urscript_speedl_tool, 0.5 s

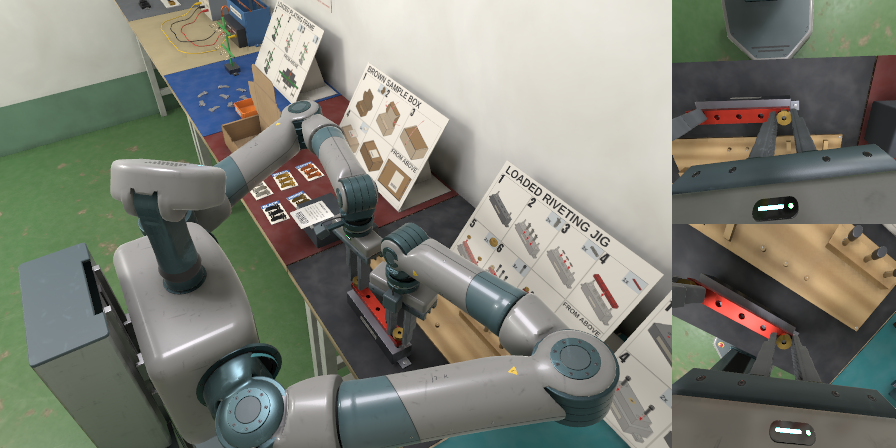R 97 899 633, 0 100 0, 77 0 -64, 28. L 15 897 784, 0 100 0, -57 0 82, 25. Base. Camera 1804, -3 68 74, 100 4 0

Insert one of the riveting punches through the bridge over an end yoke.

speedl(in_tool([0.000, 0.001, -0.010, 0.00, 0.00, 0.00]), a=5) # right
rq_move(185) # right
speedl(in_tool([0.000, 0.000, -0.009, 0.00, 0.00, 0.01]), a=5) # left
rq_move(175) # left
set_base([0.000, 0.000, 0.000])
